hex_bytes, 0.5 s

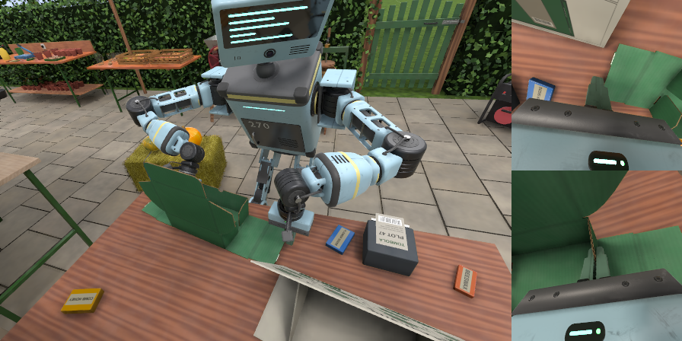R -337 610 588, -30 70 -65, -91 0 42, 2. L 50 589 415, -1 100 1, -90 -1 43, 0. Base. Camera 657, -5 62 79, 100 9 0

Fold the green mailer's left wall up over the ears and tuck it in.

800800800800800800FEF822862A377FF803872FF2800800800
